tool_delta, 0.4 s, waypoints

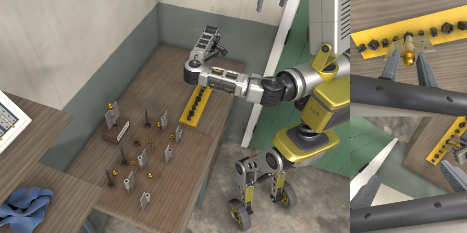R 420 605 1159, 0 100 0, -92 0 -40, 110. L 169 932 1134, 0 100 0, -74 0 -67, 31. Base. Camera 1082, 0 76 65, 100 0 0

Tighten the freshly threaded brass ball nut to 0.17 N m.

R500500500 L500500501500500390500 B500500500
